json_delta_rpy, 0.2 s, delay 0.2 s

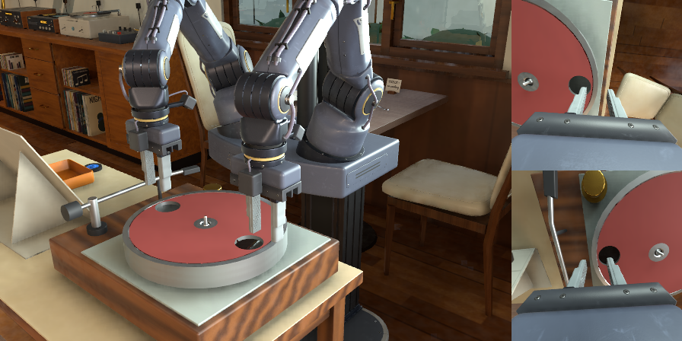R 524 57 178, 0 -1 -100, -1 100 -1, 38. L 524 343 170, 0 0 -100, -1 100 0, 38. Base. Camera 1108 873 593, -68 -64 -37, -68 74 -3

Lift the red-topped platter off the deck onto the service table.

{"right": {"position": {"x": 0.2, "y": 0.3, "z": -0.9}}}
